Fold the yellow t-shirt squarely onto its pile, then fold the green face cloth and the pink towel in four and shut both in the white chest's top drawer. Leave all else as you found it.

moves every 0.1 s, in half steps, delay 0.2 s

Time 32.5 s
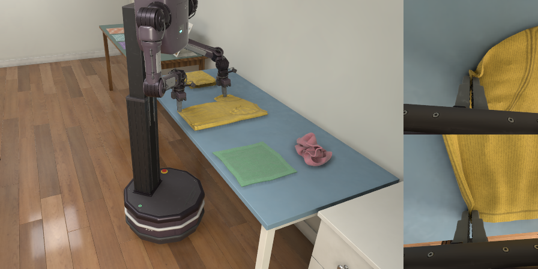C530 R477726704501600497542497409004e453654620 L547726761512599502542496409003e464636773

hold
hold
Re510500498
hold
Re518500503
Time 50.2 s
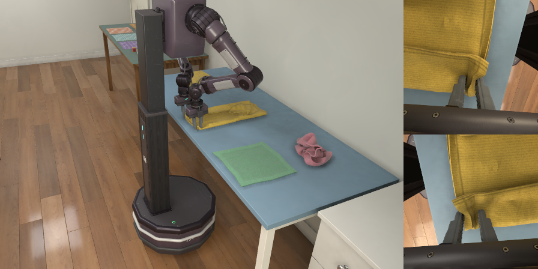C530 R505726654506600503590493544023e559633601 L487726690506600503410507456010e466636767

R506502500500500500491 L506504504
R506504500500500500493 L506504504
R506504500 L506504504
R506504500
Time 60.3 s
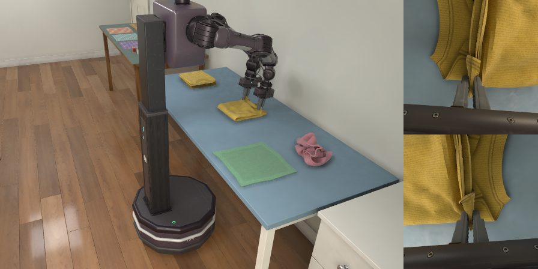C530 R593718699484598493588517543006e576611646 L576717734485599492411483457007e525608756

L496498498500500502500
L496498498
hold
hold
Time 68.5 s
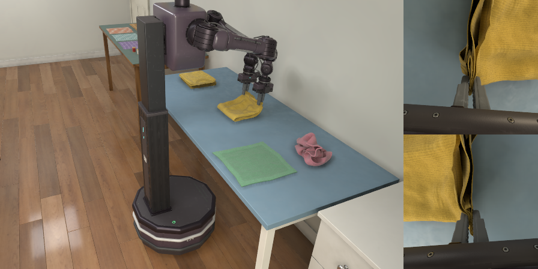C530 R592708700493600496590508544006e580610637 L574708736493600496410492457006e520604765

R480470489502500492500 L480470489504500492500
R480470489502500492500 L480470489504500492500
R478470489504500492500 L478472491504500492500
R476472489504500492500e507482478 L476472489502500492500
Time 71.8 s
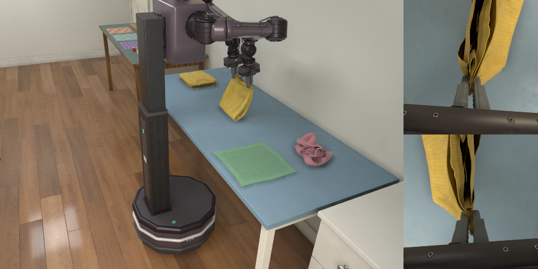C530 R575678692513599506589486543006e585583622 L557678727513599506411514457006e508582778

R498458500e500458502 L498456500e502458498
R498458500e500460502 L498458498e502460498
R498458498e500460502 L498458498e502460498
R498464498e500466502 L498464498e502466500
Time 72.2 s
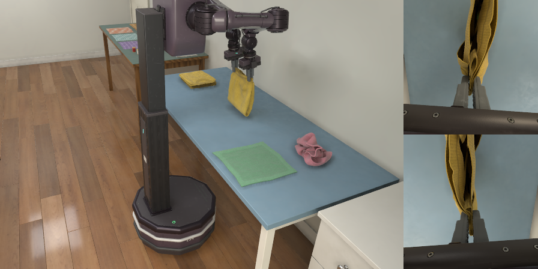C530 R575668692513599506589486543006e585573622 L557668728513599506411514457006e508573778

R498462498e500464502 L496462498e502464500
R498460498e500460502 L498460500e502458500
R498464498e500462504 L498464500e504460498
R498478498e500474504 L498478498e504476498
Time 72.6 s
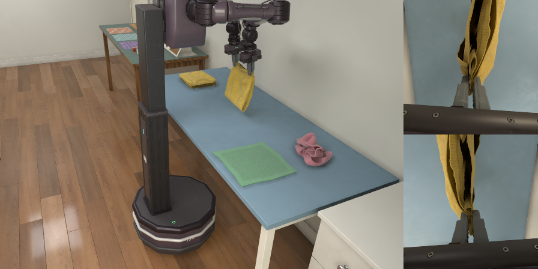C530 R575660692512599506589486543006e585565622 L557660728513599506411514457006e508564778

hold
hold
hold
hold
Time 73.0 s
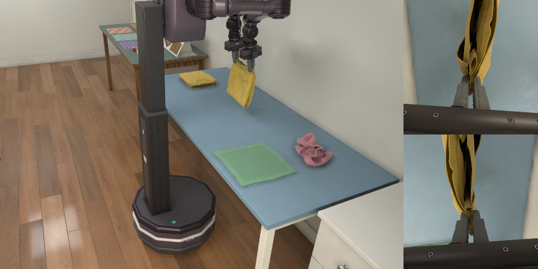C530 R575657692512599506589486543006e585561622 L557657727512599506411514457006e508561778

hold
hold
hold
hold
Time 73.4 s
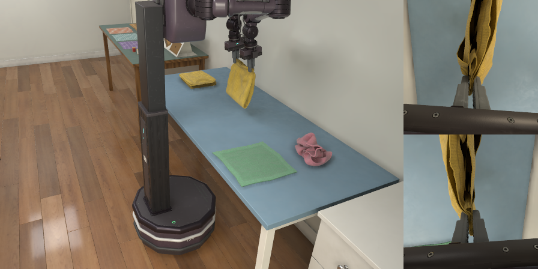C530 R575657692512599506589486543006e585561622 L557657727513599506411514457006e508561778

hold
hold
hold
hold
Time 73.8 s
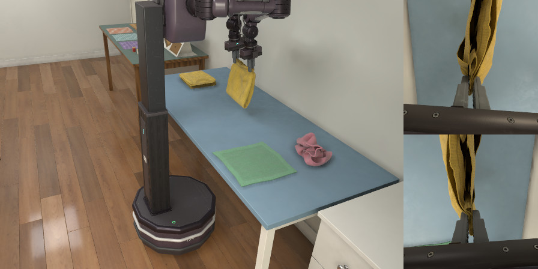C530 R575657692512599506589486543006e585561622 L557657728513599506411514457006e508561778

hold
hold
B500501501
B502507509
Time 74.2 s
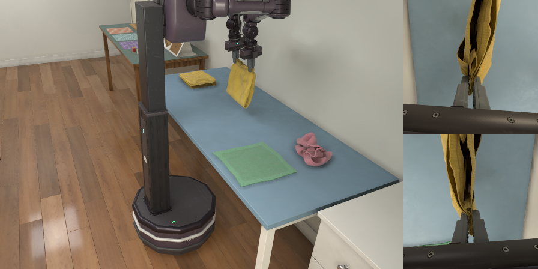C530 R575657692513599506589486543006e585561622 L557657728513599506411514457006e508561778

B505517522
B509528536
B511538549
B513547559
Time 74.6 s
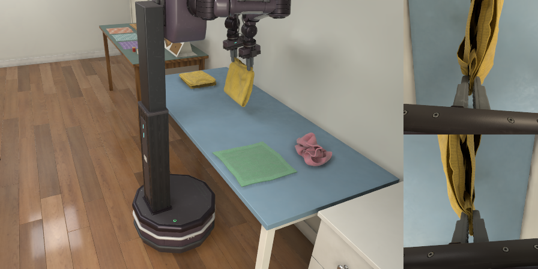C530 R571657708512599507585486550006e586561637 L551657742512599508415514450006e499561787

B514553566
B515555570
B514555571
B513553569
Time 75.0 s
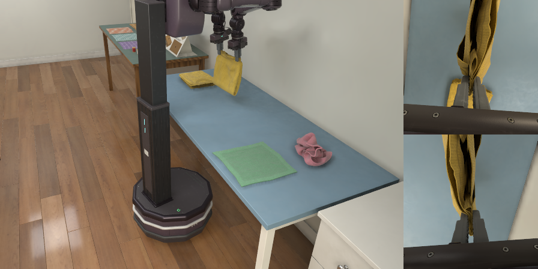C530 R553657754510599509573486567006e583561683 L526658783510599509427514433006e468561813

B512549564
B511543555
B510534544
B507524532
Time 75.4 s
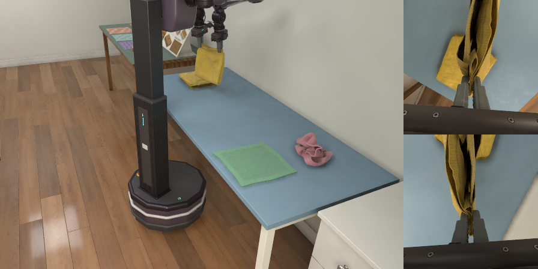C530 R531657785509599510561486578006e571561727 L499657809509599511439514422006e433561832

B504513518
hold
hold
hold
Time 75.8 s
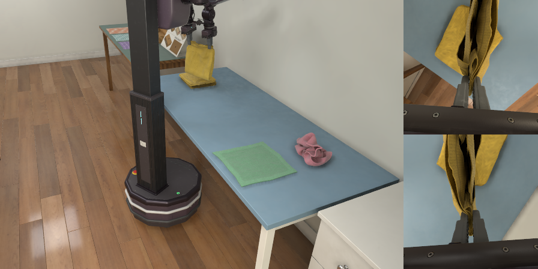C530 R522657795508599511556486582006e566561740 L489657818508599511444514418006e422561837

hold
hold
hold
hold
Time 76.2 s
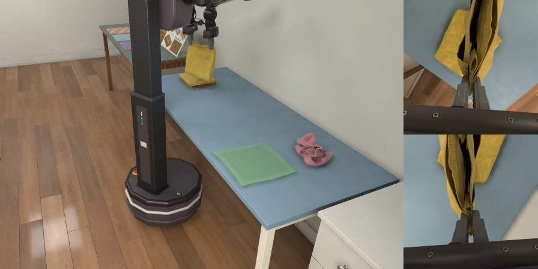C530 R523657795508599511556486582006e566561740 L490657817508599512444514418006e422561836

hold
hold
hold
hold
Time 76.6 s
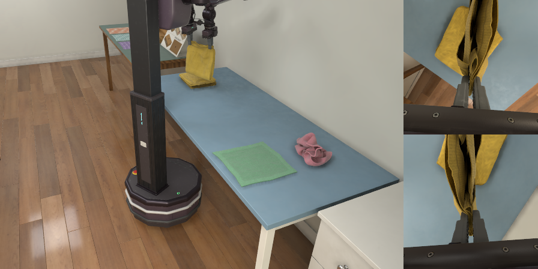C530 R523657795508599511556486582006e566561740 L489657818508599511444514418006e422561837

hold
hold
hold
hold
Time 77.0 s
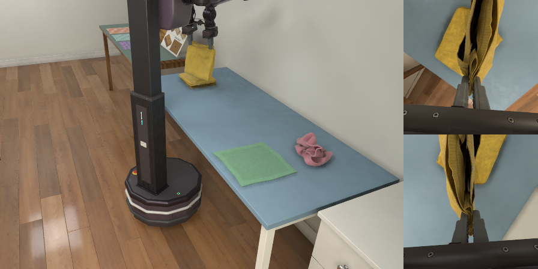C530 R523657795508599511556486582006e566561740 L490657818508599511444514418006e422561837

hold
hold
R498500504502496500500 L494498502502496500500
R498500512502492500500 L490500506502492500500
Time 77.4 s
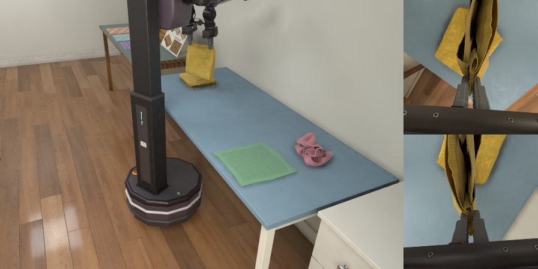C530 R523657795508599511556486582006e566561740 L490657817508599511444514418006e422561836

R495500518502490498500 L488500508502490498500
R495498524504488498500 L488500508502488498500
R495498526504486498500 L486500510504486498500
R495500528504486498500 L486500510504486498500
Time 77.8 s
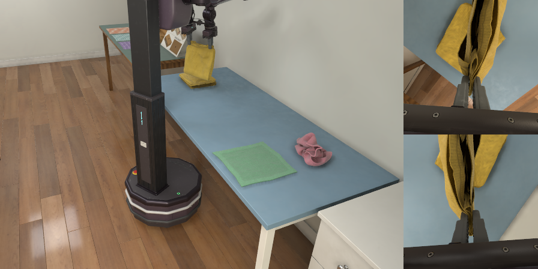C530 R522657800508599514548484586006e565561742 L487657820508599514452516414006e420561837

R493500532504484498500 L484500512504484498500
R493500534504482498500 L484500514504482498500
R493500536504482498500 L484500514504482498500
R493500540506482498500 L482500513504482498500
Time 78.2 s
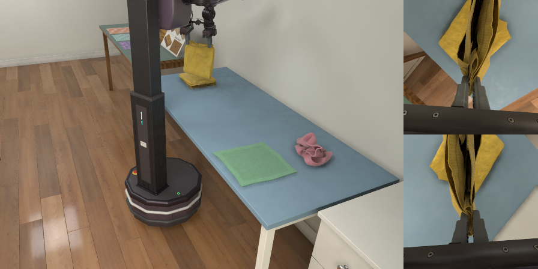C530 R521658807507598517538481591006e562561745 L484658823508598518462519409006e417562837

R491500542506480498500 L482500515506480498500
R491500542506478498500 L484500516506480498500
R491500542506478498500 L484500514506480500500
R489500544506478500500 L482500513506478500500e502496500
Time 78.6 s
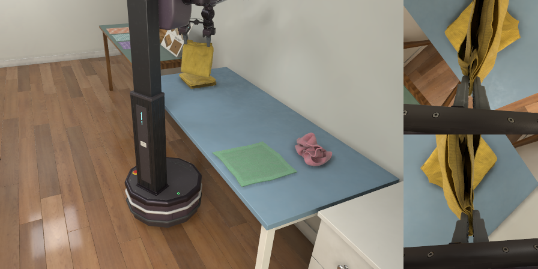C530 R519658818505597523521477595006e559561749 L480658827506597523478524405006e414562837

R489500546506478500500 L484500516506478498500e504486502
R489500546508478498500 L485500518506478498500e510482502
R485500546508478498500 L486500516506478500500e514486500
R487500548506478500500 L486500516506478500500
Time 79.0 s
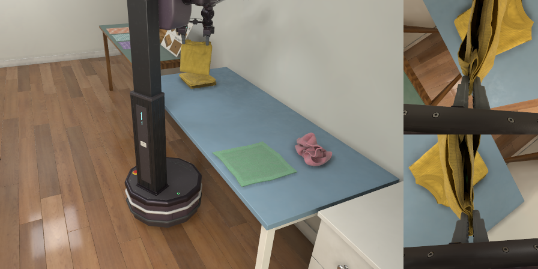C530 R517659828502596527507473596006e555562753 L477659831502596527492527404006e414560837

R487500546506478500500 L486500516506478500500e514494500
R485500544508478500500 L486500516506478500500e516484498
R485500544508480502500 L490500514506478500500e518490499
R487500542506480502500 L490500514506478502500
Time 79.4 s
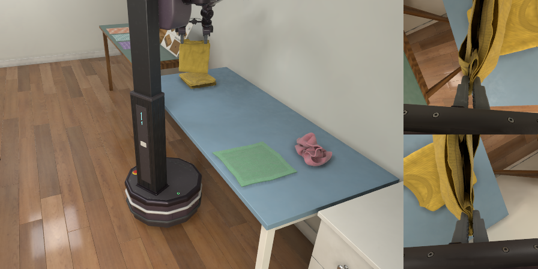C530 R513659840496595532489468594006e550563757 L473659836497595532511532406006e416557837

R485500540506480500500 L490500512506480502500
R485500540506480500500 L492500512506480500500e516496498
R485500538506482502500 L492500512506482502500e522486497
R487498534506484502500 L494498512504484502500e520486497
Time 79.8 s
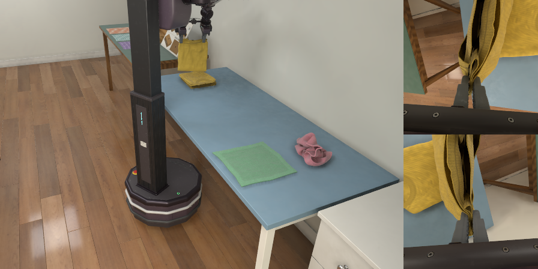C530 R510660849491594534476465591006e544564761 L471660839491593535524536410006e419557837

R487498530504484500500 L494498512504484502500
R487498528504484500500 L494498510504484502500
R487500526504486502500 L494500508504486500500
R489500522504490502500 L496500506504488500500
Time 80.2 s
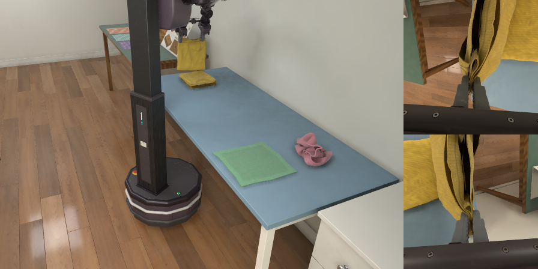C530 R507660857486592536465462586006e537566765 L470660842485592536534539414006e423555836

R491498518504492500500 L498498506504490502500e512500498
R494496512504492500500 L500498504502492502500e518494497
R498498504
hold
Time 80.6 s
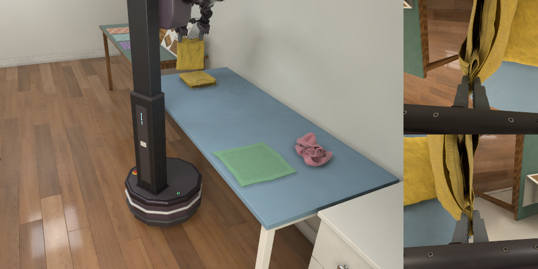C530 R505660862482591537459459582006e532567767 L469660844482591536541541418006e425555836

R502496496500500500500
hold
L498498498
hold
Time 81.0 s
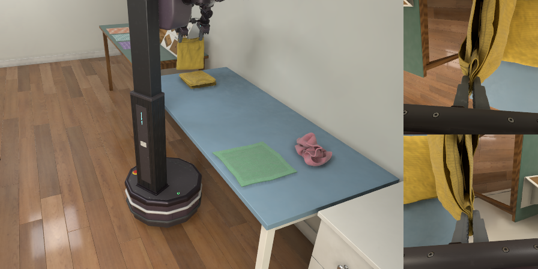C530 R505660862482591537459459582006e532568767 L469660844482591536541541418006e425555836

R500498494 L500498496
hold
hold
hold
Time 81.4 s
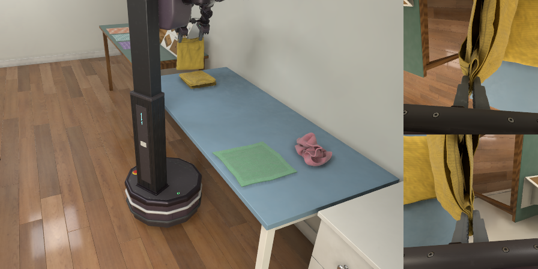C530 R505660862482591536459459582006e532568767 L469660844482591536541541418006e425555836

hold
hold
hold
hold
hold
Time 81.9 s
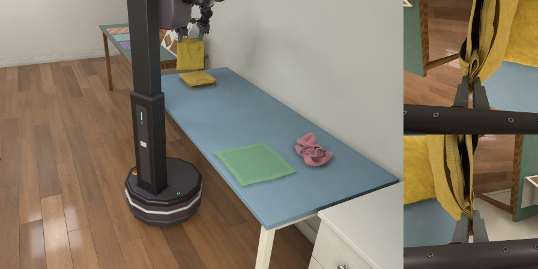C530 R505660862482591536459459582006e532568767 L469660844482591536541541418006e425555836

hold
hold
hold
R496502502 L496500504
R494504510 L494504512
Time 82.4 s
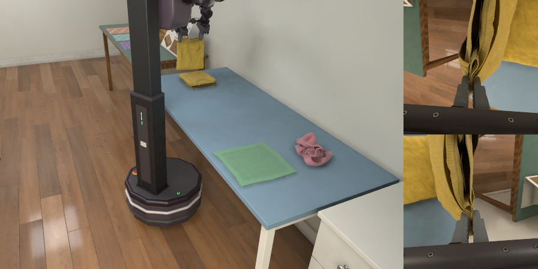C530 R505660862482591536459459582006e532568767 L469660844482591536541541418006e425555836

R492506512 L492508514
R494506510 L494508510
R496508504 L496508506
R500508498 L498508502
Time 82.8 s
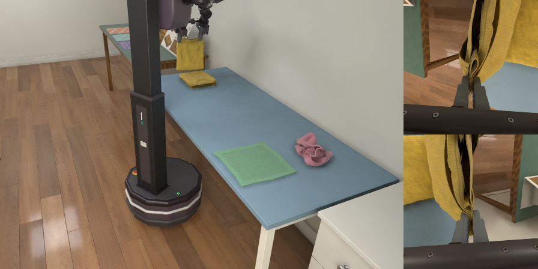C530 R503662865482591536459459582006e526570769 L468662847482591536541541418006e423556836

R502510494 L500512498502500500500
R502514494502500502500 L502514494
R500514492 L502514492502500500500
R502510488504500500500 L504512492504500500500
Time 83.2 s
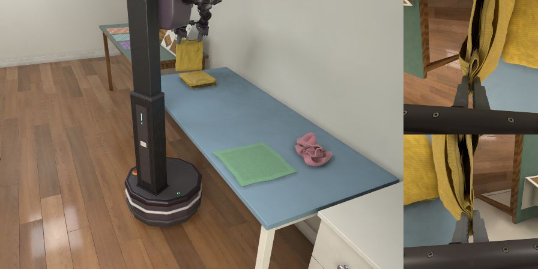C530 R503666866481591537460459582006e524573769 L467666848481591537541541418006e424557836

R507506482504500500500 L506506486504500502500
R511502478 L509500480
R515498470504500502500 L513498470502500502500
R515498462 L515498464504500502500e536504491
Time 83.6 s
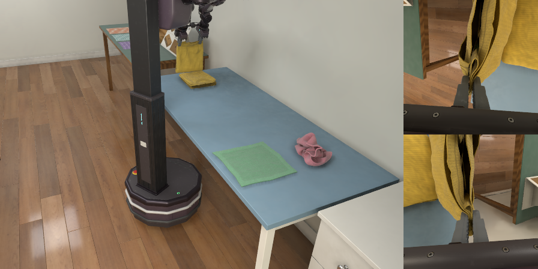C530 R504667864481590538460457581006e529573767 L469667845481590539540543419006e427559836

R519498457502500502500 L519500461e540506491
R519500455502500502500e547490477 L521500457504500500500e540508489
R521504453502500502500 L521504455e546504485
R521506455 L521508453502500502500
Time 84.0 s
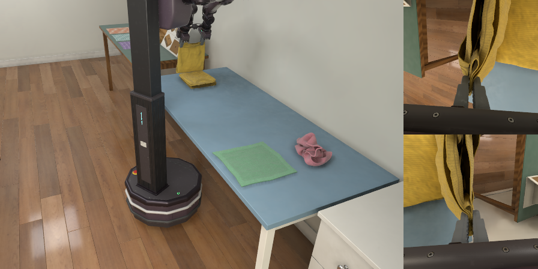C530 R509668854480589541460455580006e542571762 L473668836480589541540546420006e435560834

R522514449502498502500 L521514451e557508476
R524518447 L524518447502498500500
R528522447502500500500 L526520447502500500500e553518472
R526526447502500500500 L526526447502500502500e561514464
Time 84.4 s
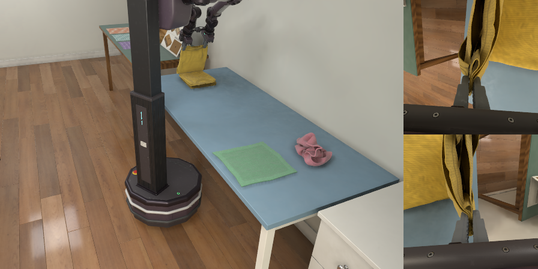C530 R514671843479588542460453579006e552570755 L478671825479588542540547421006e447562829

R522532449502500502500 L524532449e559520460
R521536451504500502500 L521536451502500500500
R521540453 L521540455502500500500
R519546455 L519546457502500500500
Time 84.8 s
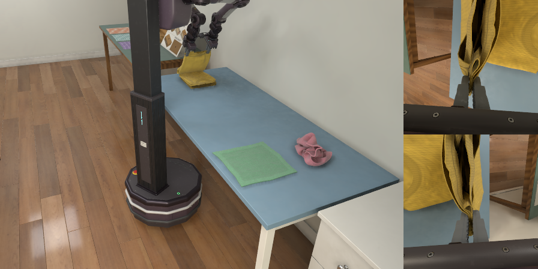C530 R519678834478587543461451578006e559573747 L483678816478588543539548422006e459567821

R517550458502500500500 L517550458502500500500
R515554460502500502500 L515552462502500500500
R515552466502500502500e505544474 L513552466502500500500
R513552470502500500500 L511552470502500500500e515552460
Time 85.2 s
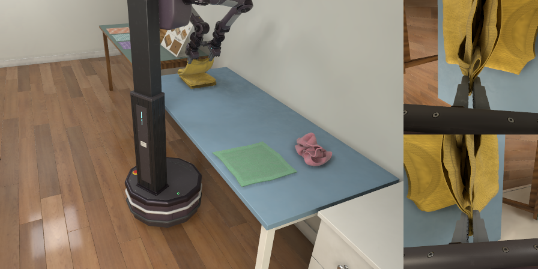C530 R524689825477587544461450578006e563579741 L488689807477587544539550423006e466578812

R511550476504500500500 L511550474502502500500e505556466
R507546482 L507546482502502500500e499556470
R504538486 L502538488502500500500e493550476
R502532490502500500500 L502532490e491544480
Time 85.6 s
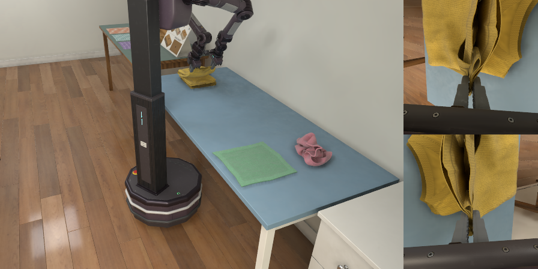C530 R527701819477586546462448577006e562587737 L491701801477586546538552423006e468590804

R500530492 L500530492502500500500e493536480
R500526494 L500526492e497528480
R500520494502500500500 L500520494e496522484
R498514496 L498514498e496518490
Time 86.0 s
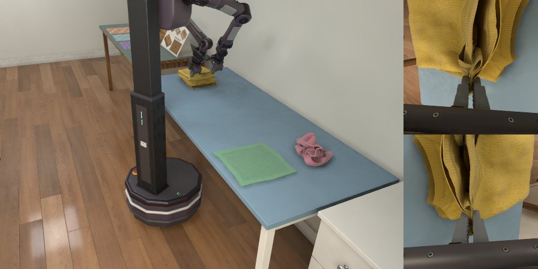C530 R527708818476585547462447576006e560592737 L492708799476585547538553424006e466598799

L498508500e496512494
R496500500 L496502500500500500500
hold
hold
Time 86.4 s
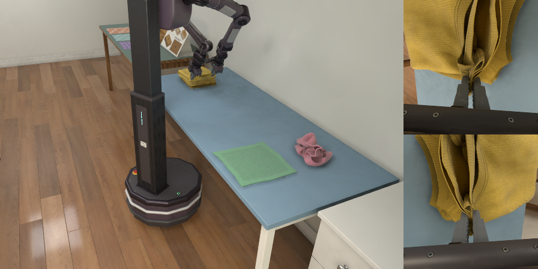C530 R527710817476585547462447576006e559593737 L492710799476585547538553424006e465600798

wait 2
R498498502
L496500502
hold
R498498500
L498498500
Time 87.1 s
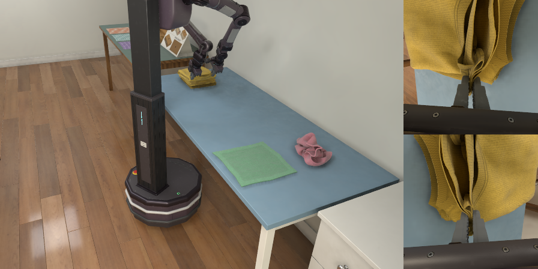C530 R527710818476585547462447576006e559593737 L491710800476585547538553424006e465600798

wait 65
R498500498 L498500498
R498504496 L498504496e496510498
R500504494498500500500 L498504494e492514498
R500504494 L498504496e492510498
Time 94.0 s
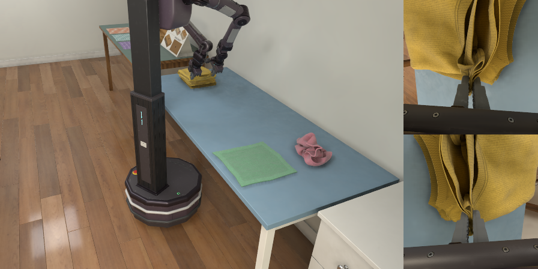C530 R528710817476585547462447576006e559594737 L492710799476585547538553424006e465601798

R500504496 L500504496498500498500e494508498
R498504494 L500506496e494510498
R498504496 L498504496e494510496
R498504496498500498500 L498504496e494510496
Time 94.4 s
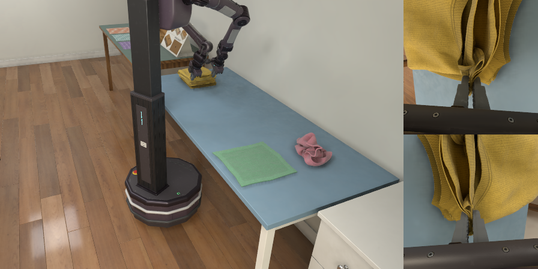C530 R528712816476585547462448576006e559594737 L492711799477585547538552424006e463604797

R498502496 L498502498
hold
hold
hold
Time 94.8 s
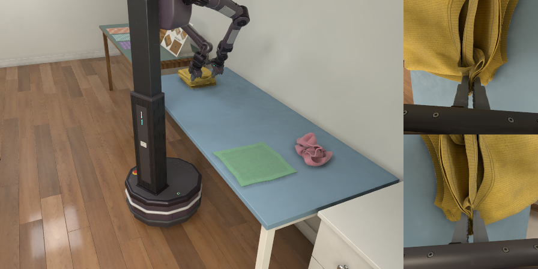C530 R528712816477586546462449577006e559594737 L492712798477585547538552424006e462605797

hold
R498498500500500500506 L496498500498500500506
R498496500500500500519 L496498500498500500519
L498498498
R498498498498500498531 L498498498498500498528
L498498498
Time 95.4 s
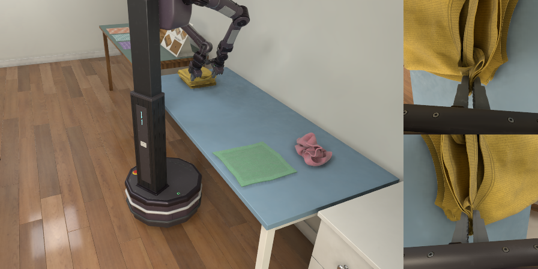C530 R528712816477586546462449577009e559594737 L492712798477586546538551423017e462605797

R498498498498500498508
R498498496494500498500 L500498496496500498500
R500498494492500496500 L500498494492500496500
R502498494492500496500e496500506 L500500494490500494500
